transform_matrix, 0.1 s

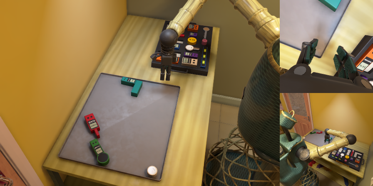R 600 -102 905, 0 0 -100, 29 -96 0, 61. Base. Camera 326 936 1899, 26 -63 -73, -93 -38 0
matrix: 0.956 0.293 0.000 0.600 0.293 -0.956 0.001 -0.102 0.000 -0.001 -1.000 0.905; gripper: 0.061
base: 0.000 0.000 0.000

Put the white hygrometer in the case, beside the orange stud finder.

matrix: 0.937 0.350 0.000 0.589 0.350 -0.937 0.001 -0.049 0.000 -0.001 -1.000 0.905
